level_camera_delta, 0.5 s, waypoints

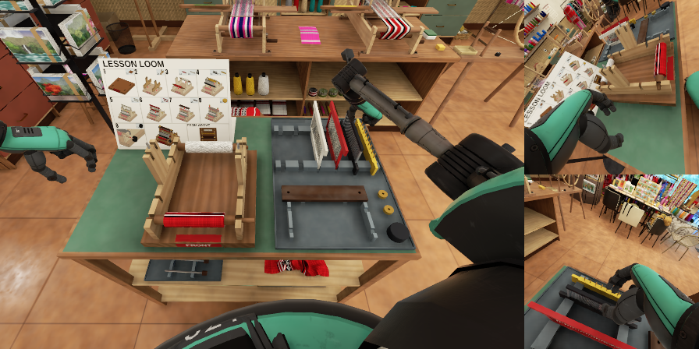R 316 476 604, 0 96 30, 100 0 0, 28, tips 15 25 124, 24 69 125, 6 68 125, -10 40 67, -21 39 60. L -425 420 336, 0 100 0, -78 0 -63, 44, tips 15 -17 124, 24 -76 125, 6 -77 125, -10 -40 66, -21 -39 60. Base. Head -20 51. Camera 1427, 1 79 62, 100 -1 0

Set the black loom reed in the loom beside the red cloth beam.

R501530500500500500498t500502500i500498500m500498500r500500500l500500500 L500500500500500500501t500500500i500500500m500500500l500500500 B500500500 E500500
